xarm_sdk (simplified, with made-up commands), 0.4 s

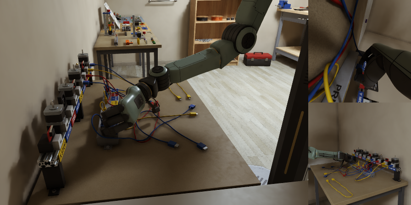R 294 680 49, 55 74 -39, -78 62 8, 4, tips 22 39 128, 24 71 131, 8 54 76, -13 52 67. Base. Camera -262 1023 434, 62 -65 -43, -73 -69 -1
arm.set_servo_cartesian([293.5, 680.2, 49.5, 168.5, 66.6, -138.8])
arm.set_gripper_position(28)
arm.move_thumb(22.4, 39.5, 128.1)
arm.move_index(24.3, 70.9, 130.9)
arm.move_middle(8.2, 53.9, 75.7)
arm.move_ring(-13.5, 51.8, 67.0)
base.move(0.0, 0.0, 0.0)

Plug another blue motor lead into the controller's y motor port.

arm.set_servo_cartesian([289.7, 681.6, 45.2, 169.0, 66.4, -138.4])
arm.set_gripper_position(0)
arm.move_thumb(27.1, 60.6, 117.2)
arm.move_index(28.6, 49.8, 117.0)
arm.move_middle(8.2, 53.9, 75.6)
arm.move_ring(-13.4, 51.8, 66.9)
